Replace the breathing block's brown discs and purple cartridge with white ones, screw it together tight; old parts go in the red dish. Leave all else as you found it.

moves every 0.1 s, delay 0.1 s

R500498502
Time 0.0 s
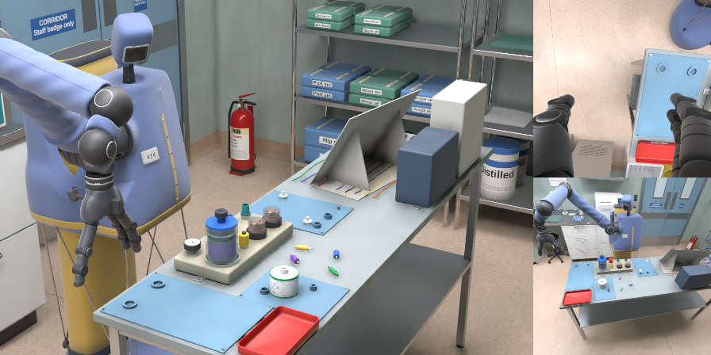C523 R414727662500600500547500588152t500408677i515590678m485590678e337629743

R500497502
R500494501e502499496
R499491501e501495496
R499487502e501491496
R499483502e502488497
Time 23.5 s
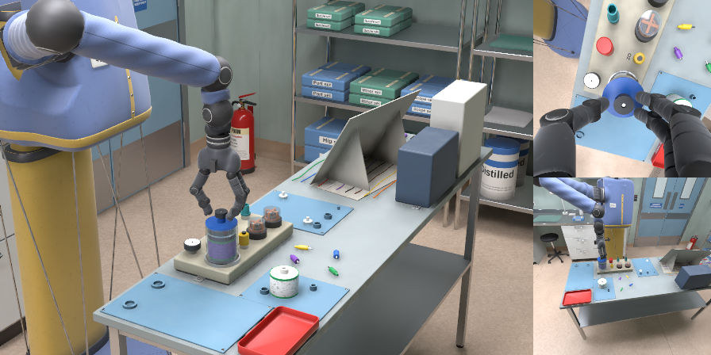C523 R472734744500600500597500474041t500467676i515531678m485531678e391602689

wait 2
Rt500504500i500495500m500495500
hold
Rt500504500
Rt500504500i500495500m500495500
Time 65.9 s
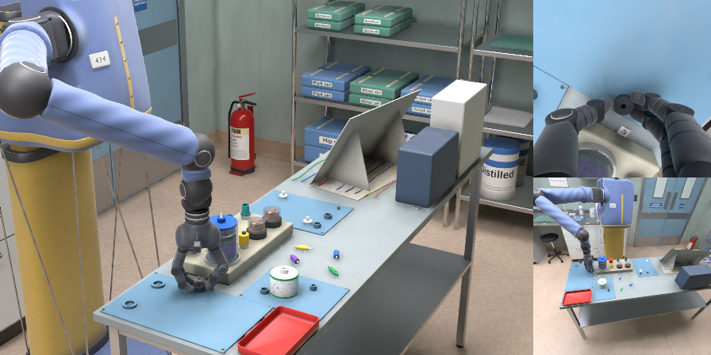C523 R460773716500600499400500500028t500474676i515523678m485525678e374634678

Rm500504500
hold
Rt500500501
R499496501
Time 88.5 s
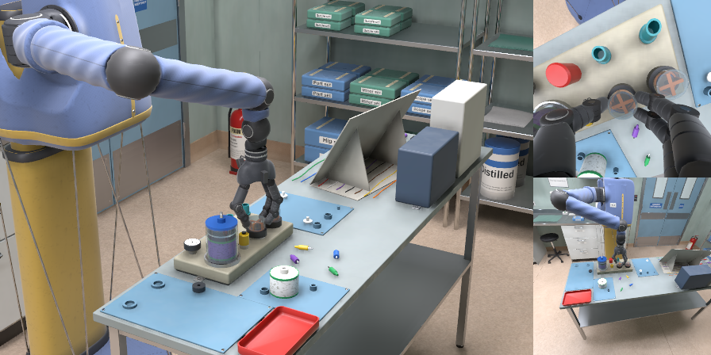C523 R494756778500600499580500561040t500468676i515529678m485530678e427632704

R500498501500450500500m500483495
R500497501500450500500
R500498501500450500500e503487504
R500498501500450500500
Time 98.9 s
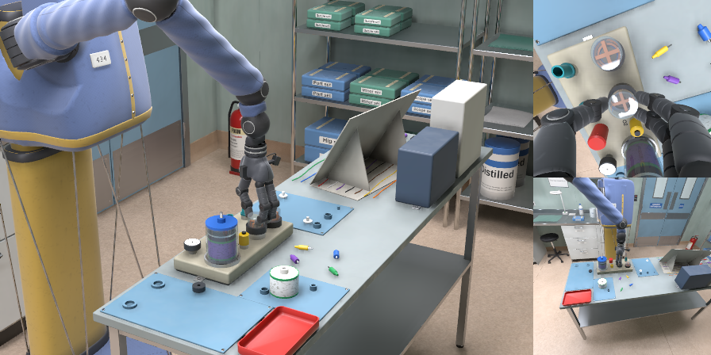C523 R494753779500600499562499422039t500468676i515529678m485530678e437593725

R500474501500501500500
R500465504500506500500
R499466509500513500500
R501476523500523501500
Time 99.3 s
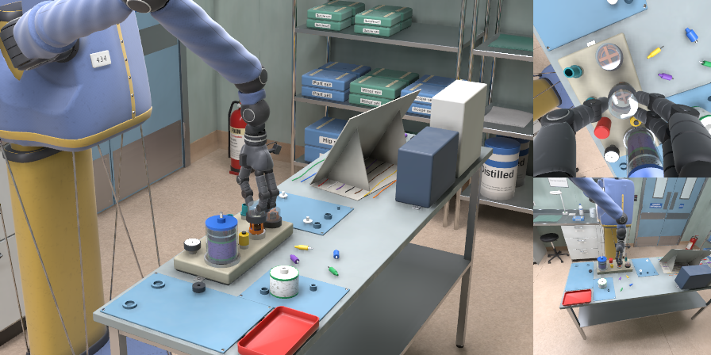C523 R494743780501600499558499418039t500468676i515529678m485530678e433587724

R503489537500532501500e511520500
R503499547499538501500e520531503
R502503548499540500500e524528510
R502504550499541500500e527521518
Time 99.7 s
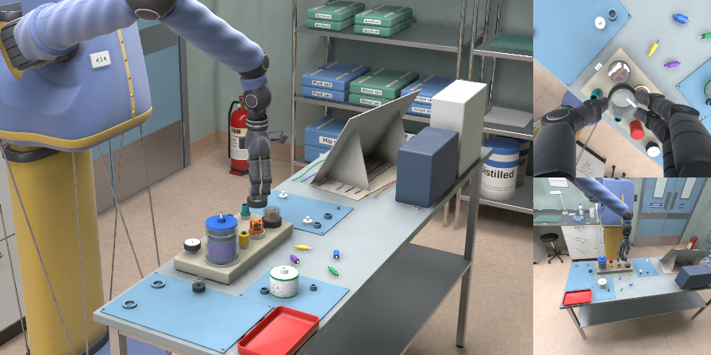C523 R495739795500600499515499401039t500468676i515529678m485530678e437591725

R502506551500542500500e527522521
R502511551500543500500e528526522
R502516548500543499500e528531523
R501521547500543499500e528534524
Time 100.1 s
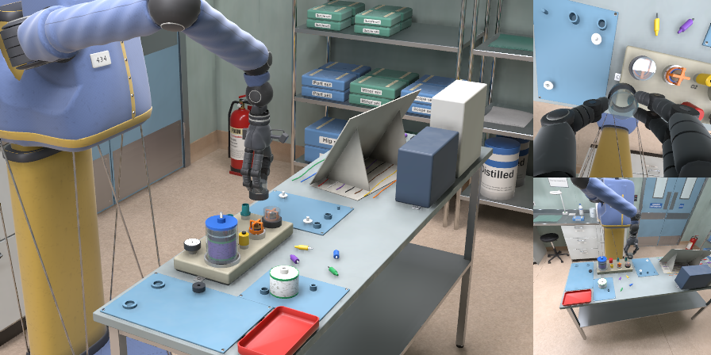C523 R496743815500600499455499410039t500468676i515529678m485530678e448600734

R501526546500544500500
R502527546500544500500
R502529544500544500500
R500528536500536499500
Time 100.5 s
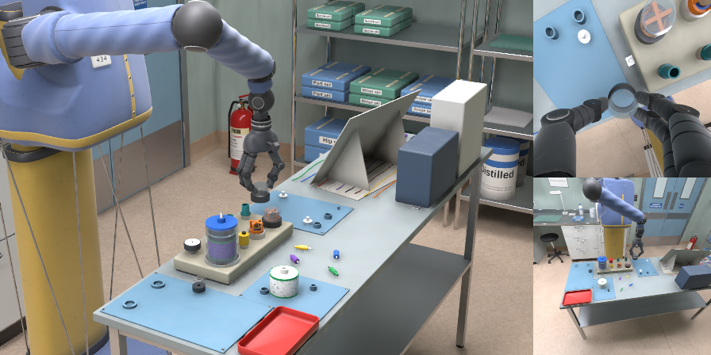C523 R497754833500600499411499454039t500468676i515529678m485530678e460615745

R500527523500523499500
R500521512500511499500
R500514505e504511506
R499506502500501500500
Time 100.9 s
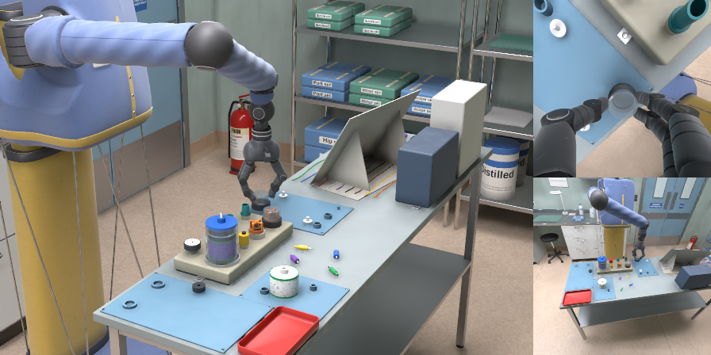C523 R497765842500600499402500482039t500468676i515529678m485530678e465629752

hold
hold
R500499501t500519494
Rt500509498i500492498m500491498
Rt500499500i500501500m500500501
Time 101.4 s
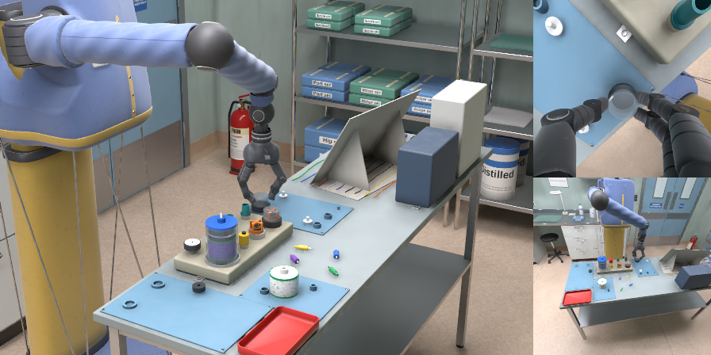C523 R497766842500600499402500482039t500468676i515529678m485530678e466629753

Rt500499500i500502500m500502500
Rt500498500i500503500m500503500
Rt500497500i500504500m500504499
Rt500494500i500507500m500507500
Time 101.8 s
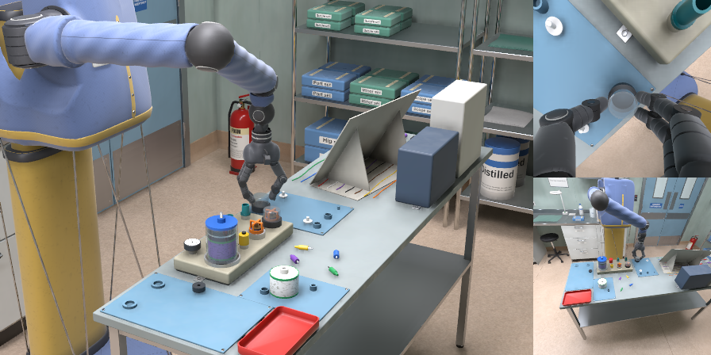C523 R497766842500600499402500482044t500466677i515532678m485532679e466629753

Rm500506500
Rt500497500i500504500m500504500
Ri500501500
hold
R499495501
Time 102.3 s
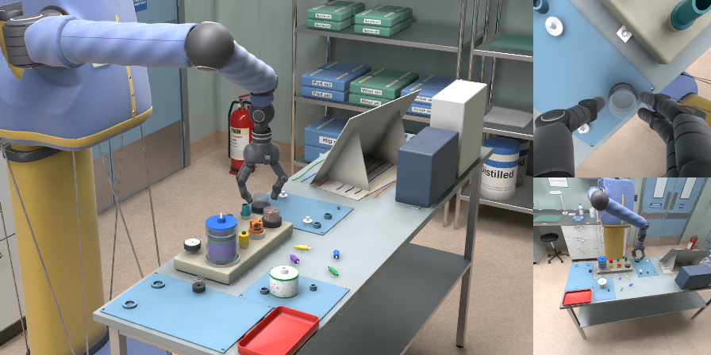C523 R497766842500600499402500482055t500461677i515538678m485538679e466629753

R499489501
R500485501
R500484502
R499488502
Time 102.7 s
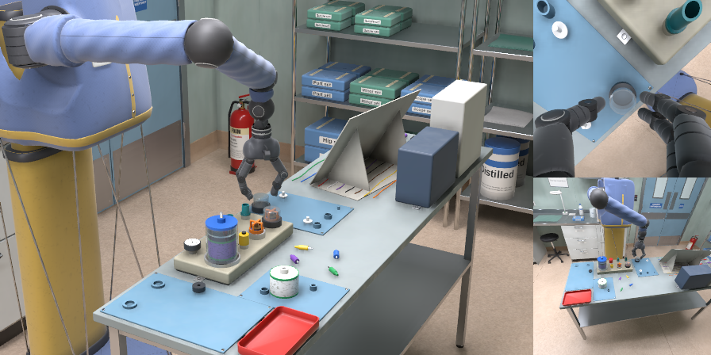C523 R497762842500600499402500482055t500461677i515538678m485538679e465627752

hold
hold
hold
hold
R500490496500502500500t500505500i500495500m500494500
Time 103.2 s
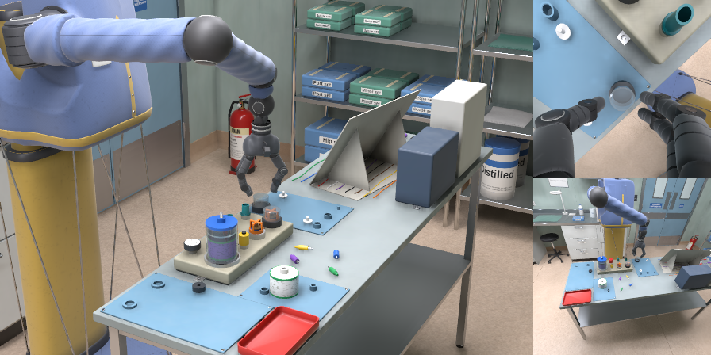C523 R497760842500600499402500482055t500461677i515538678m485538679e465625752

R500481489500505500500
R500478473500510500500t500505500i500495500
R498481459499514500500t500505500i500495500m500494500
R498483449500516500500t500505500i500495500m500495500e472489460
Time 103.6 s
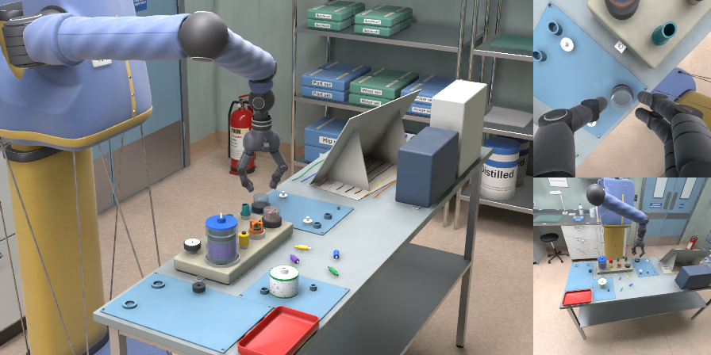C523 R497754836500600499401500490046t500465677i515534678m485533678e462622746

R499484446500517500500t500503499i500498499m500497499
R499487445500518500500t500509497i500493498m500492498
R499491445499518500500t500503499i500497499m500497499
R500495445499517500500t500508498i500493499m500493498
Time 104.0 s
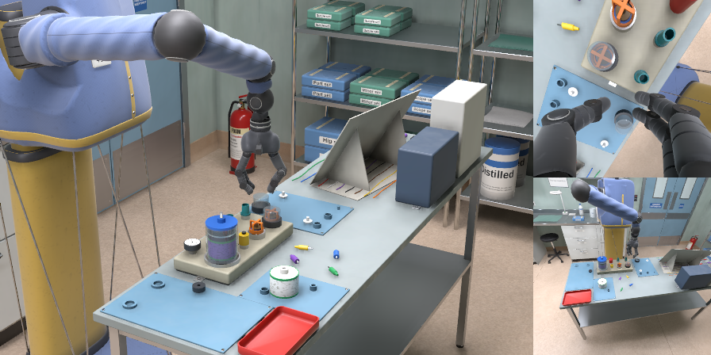C523 R497748814500600500401501514036t500470676i515529677m485528678e449617729

R500496445499517500500t500497502i500501501m500503501e467499465
R499497446499517500500m500503501e468498469
R498498449499516500500
R499503461500513500500
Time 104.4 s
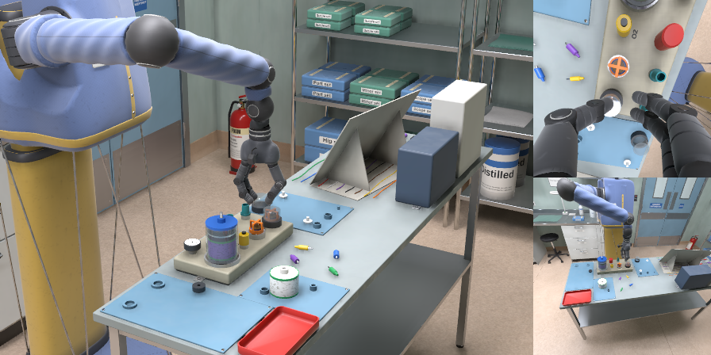C523 R497747790501600499408501538031t500473676i515526677m485526678e435617714

R499508474500509500500
R500508488499505500500
R500504497
hold
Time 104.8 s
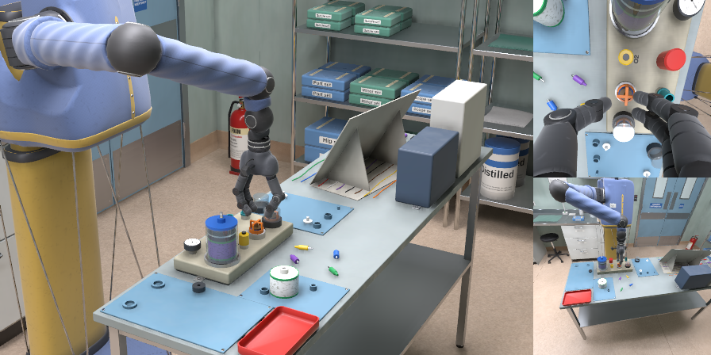C523 R497749777500600500414501551034t500471677i515527678m485528678e428619707

hold
R499499501
hold
hold
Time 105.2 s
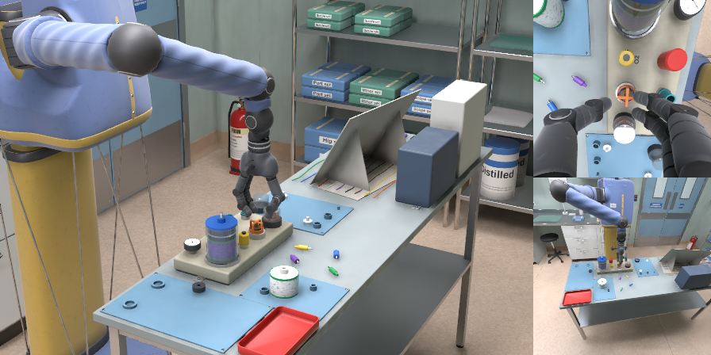C523 R497750777501600499414501551034t500471677i515527678m485528678e428620707

hold
R500506501
R500514500500499500500
R499518501
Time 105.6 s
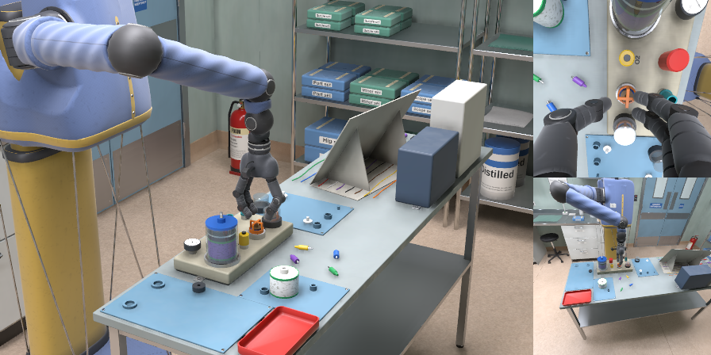C523 R497752777501600499414501551034t500471677i515527678m485528678e429620707

R499515501
R500508501
R500502502
hold
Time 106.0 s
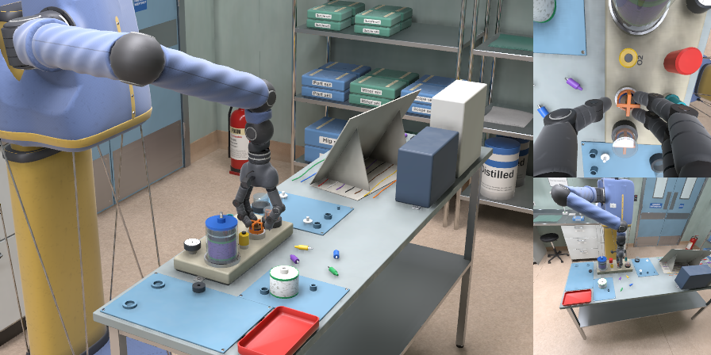C523 R497757777500600499414501550034t500471677i515527678m485528678e429625707

hold
Rt500504500i500497500m500496500
Rt500505500i500496500m500495500
Rt500505500
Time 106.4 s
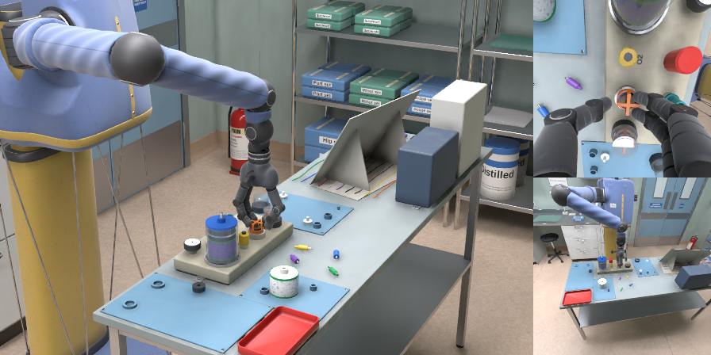C523 R497757777501600499413501550031t500472677i515526678m485526678e430625707

Rt500505500i500496500m500495500
Rt500505500i500496500m500495500
Rt500505500i500496500m500495500
Rt500501500i500496500m500495500
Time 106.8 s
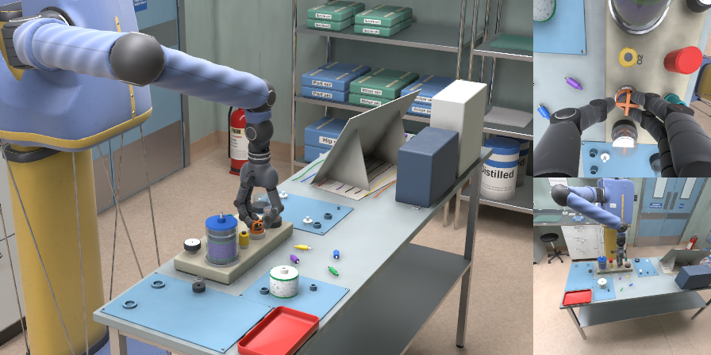C523 R497757777501600499414501550021t500478677i515522678m485521678e430625707

Rt500502499i500499500m500499500
Rt500506498i500497499m500497499
Rt500509496i500496498m500496497
Rt500509497m500495498
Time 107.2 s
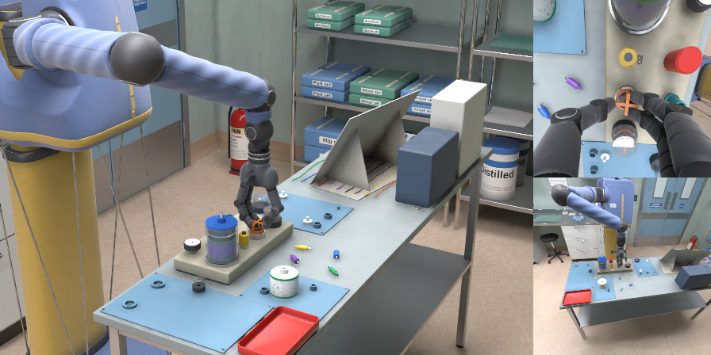C523 R497757777501600499414501550020t500479677i515521678m485520678e430625707

Rt500509497i500494498m500493498
Rt500508498
hold
hold
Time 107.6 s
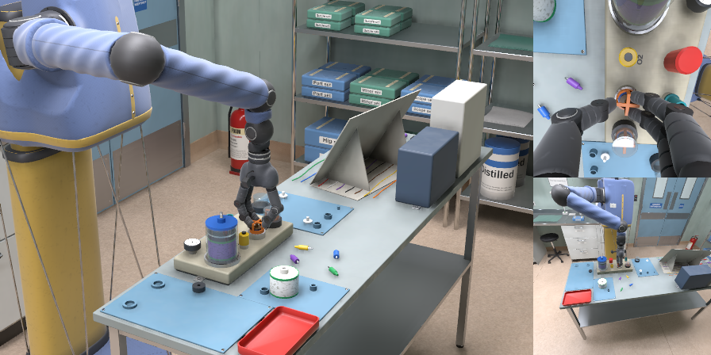C523 R497757777501600499414501550018t500480677i515521678m485520678e430625707

R499488501e499491501
R500477500
R501468498500497500500
R502468494500493500500
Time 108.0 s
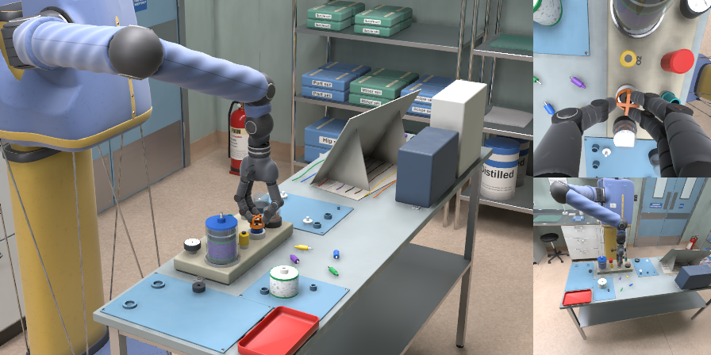C523 R497751777501600499413501550018t500480677i515521678m485520678e429621707

R506476481500487500500
R509486467500482501500
R513495454500478501500
R516499448500475500500e487494492
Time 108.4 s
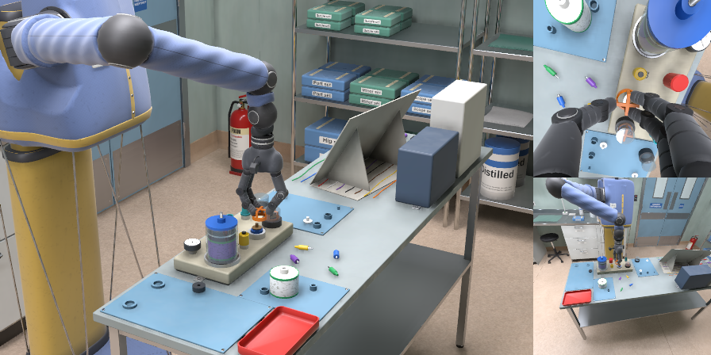C523 R500743767500600499405500531018t500480677i515521678m485520678e424614705

R516503446499474499500e489493494
R515506449499474499500
R513517455499475500500
R511529463500477500500
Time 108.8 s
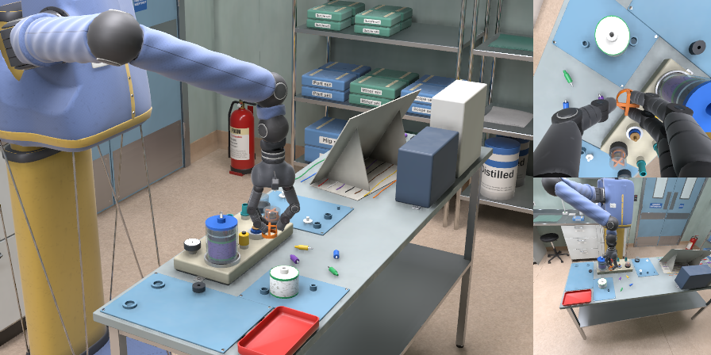C523 R507745744500600500400500494018t500480677i515521678m485520678e419612702

R506542477500483499500
R502546489499491499500
R500540498
R500528502e509519503
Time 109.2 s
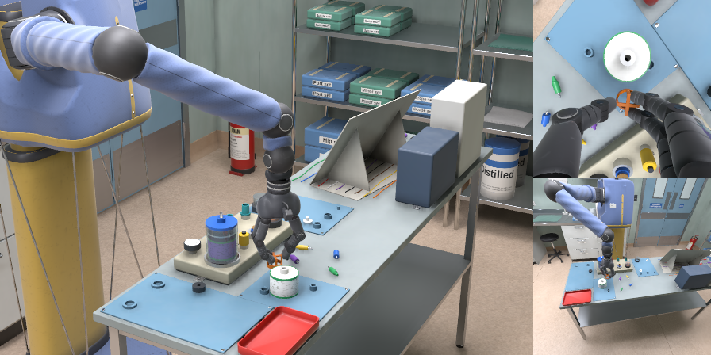C523 R509763735499600500403499474018t500480677i515521678m485520678e421620702

R499516503
R499509503
R499503502
hold
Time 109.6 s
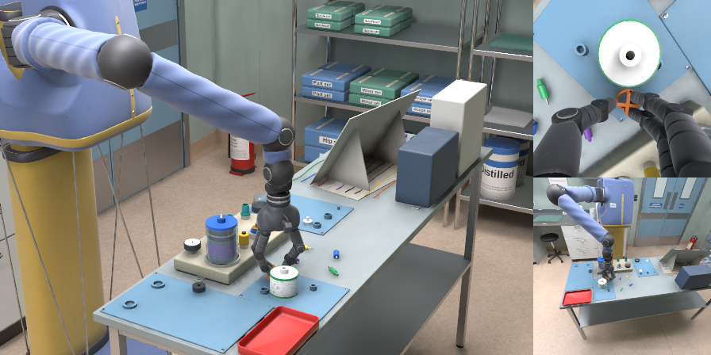C523 R509770735500600499403500474018t500480677i515521678m485520678e424625702

hold
hold
Rt500504499i500497500m500496499
Rt500500499i500499500m500499500
Rt500498500i500501500m500502500
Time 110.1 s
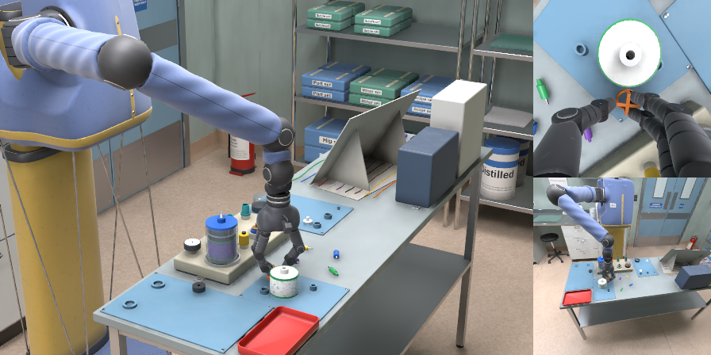C523 R509770735500600499403500474019t500479677i515522678m485520678e424625702

Rt500497500i500503500m500503500
Rt500497500i500505500m500504500
Rt500493500i500506500m500506500
Rt500495500i500503500
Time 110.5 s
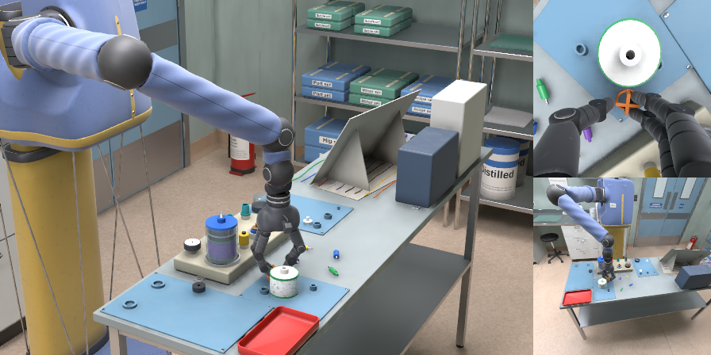C523 R509770735500600499403500474026t500476677i515525678m485523678e424625702

hold
Rm500501500
hold
R500496501
R500491501
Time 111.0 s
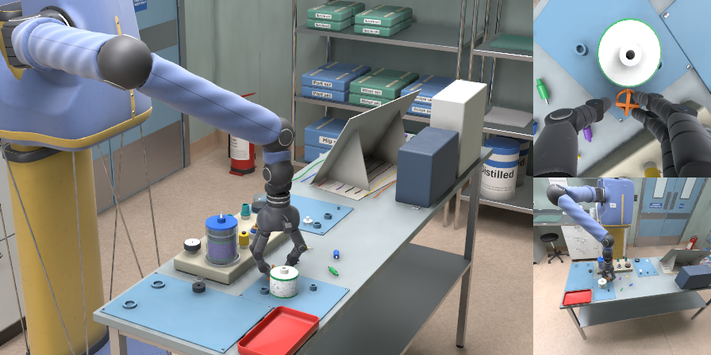C523 R509770735500600499403500474033t500472677i515527678m485527678e424625702

R499486501
R499485501
R500489501
R500494501
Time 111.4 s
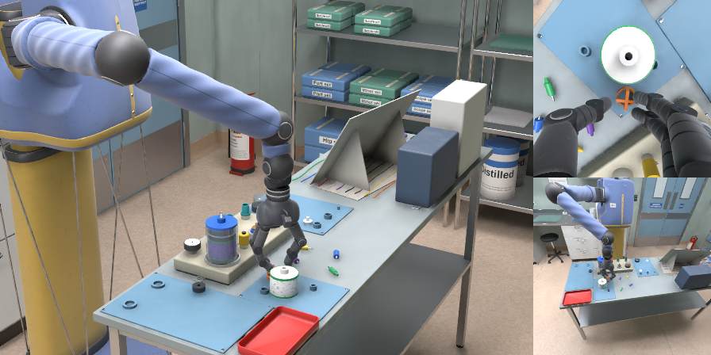C523 R509765735500600499403500474033t500472677i515527678m485527678e422623702

hold
hold
hold
R500486502t500492500i500508500m500508500
R500473503500501500500t500488500i500512500m500512500
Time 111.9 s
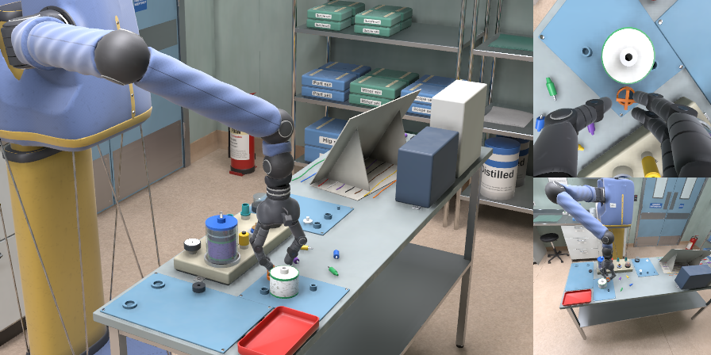C523 R509765735500600499403500474033t500472677i515527678m485527678e422622702

R500467508500510500500
R498472515500522500500e497492500
R498481522500534500500e501501501
R498489527500542500500e504509501
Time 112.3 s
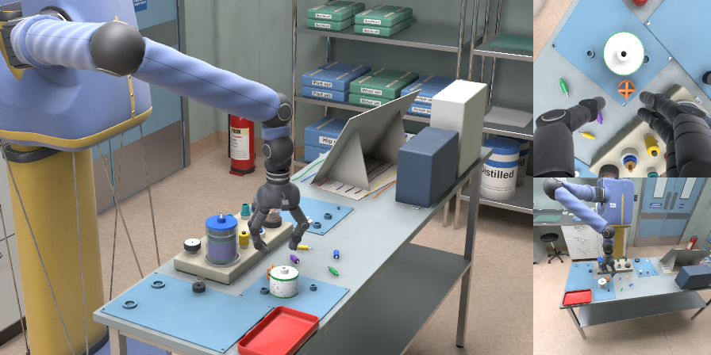C523 R509754738501600499401500489056t500460677i515538678m485538679e420617701

R498494530500545500500e506514501
R498496530500545501500e507515502
R498496530500545501500e508516503
R498495530500546500500e508516503
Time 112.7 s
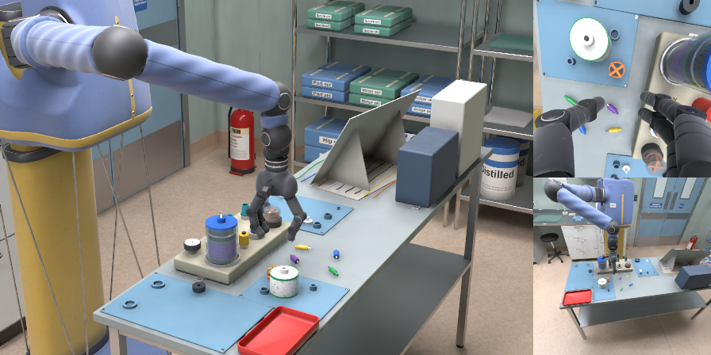C523 R508751749500600499413501549057t500460677i515539678m485539679e422621702

R498495531500546500500e508515503
R498495530500545500500e509513505
R498497530500545500500e510514506
R498496530500545500500e510514506
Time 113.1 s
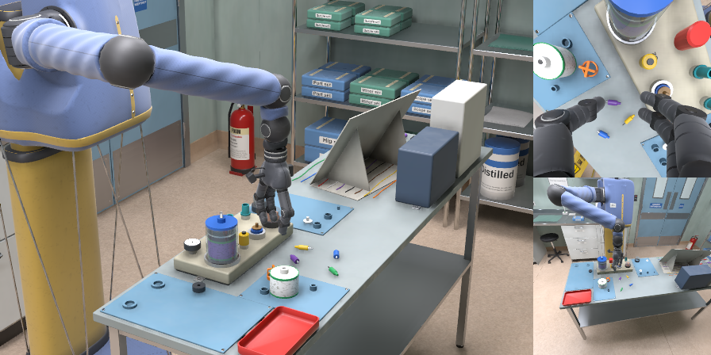C523 R507749761501600499461501592057t500460677i515539678m485539679e425626703

R498495530500546500500e511513507
R497496530500546500500e510514506
R498495531501546500500e510513507
R498496530501545500500e510513507
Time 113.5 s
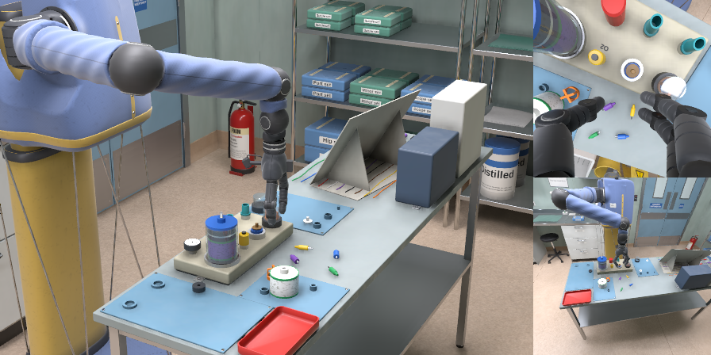C523 R507748773501600499525501597057t500460677i515539678m485539679e429631706

R498497529500544501500e512513509
R498495529500544500500e512513510
R497496528500543500500e512511511
R498496527500542500500e513497512
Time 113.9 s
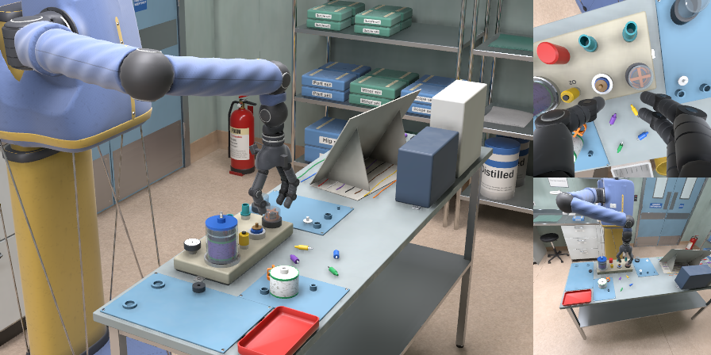C523 R506747785500600499578500562057t500460677i515539678m485539679e434635710

R498502526500538500500e516478517
R498507524500533500500e516468519
R499506516500522500500e511475514
R499505507e504492505
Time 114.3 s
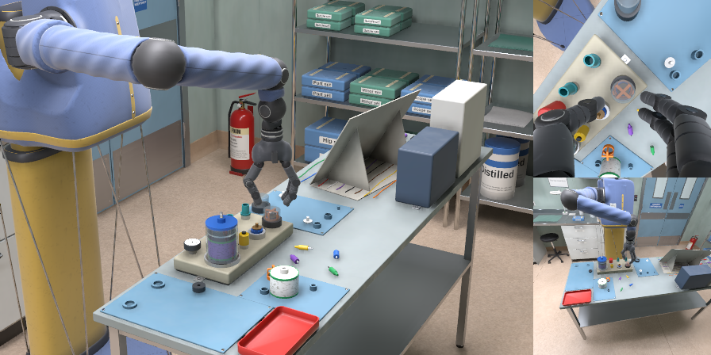C523 R505748795501600499599500512057t500460677i515539678m485539679e441628717

R499502501501502500500e499501499
hold
hold
hold
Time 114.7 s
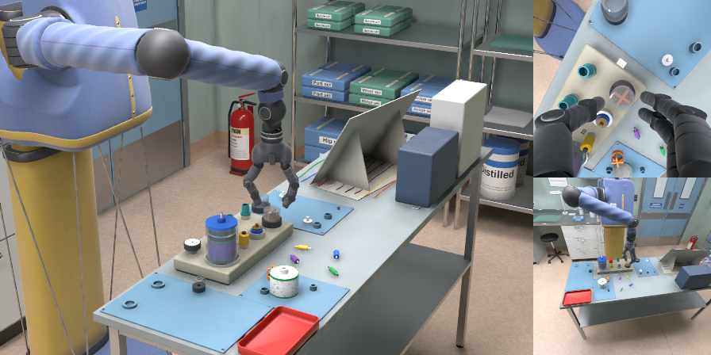C523 R505750797500600499600500504057t500460677i515539678m485539679e442625719

hold
hold
R499506502
R498514502
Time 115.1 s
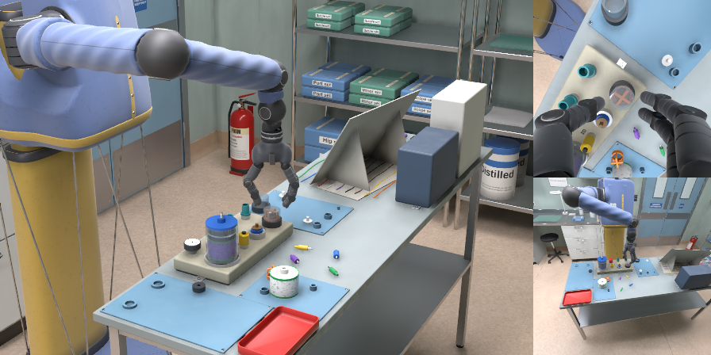C523 R505749797500600499600500504057t500460677i515539678m485539679e442625719

R498518502
R499516502
R500509502
hold
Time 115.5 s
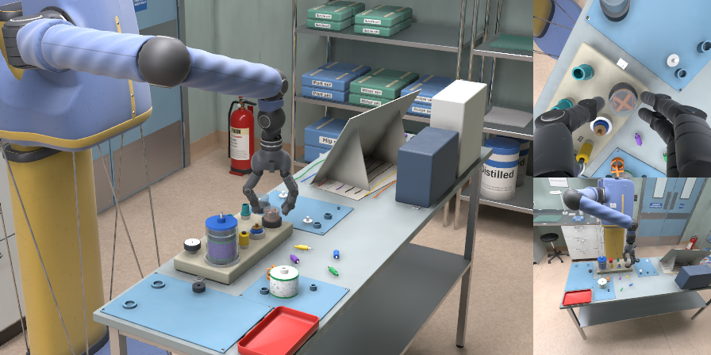C523 R504756797500600499600500504057t500460677i515539678m485539679e443630719

hold
hold
Rt500506500i500495500m500494500
hold
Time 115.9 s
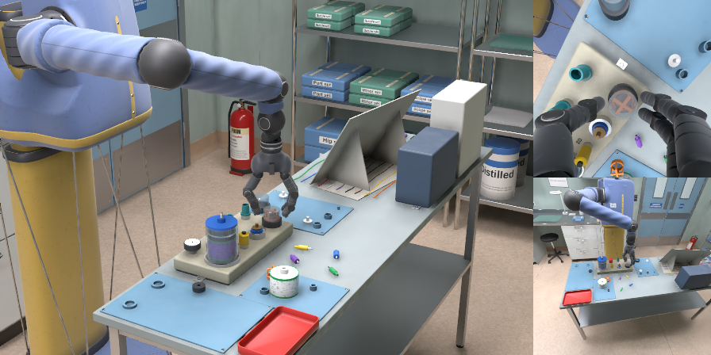C523 R505757797500600499600500504057t500460677i515539678m485539679e443631719

Ri500495500
Rt500506500i500495500m500494500
Rt500506500i500495500m500494500
Rt500502500i500495500m500494500
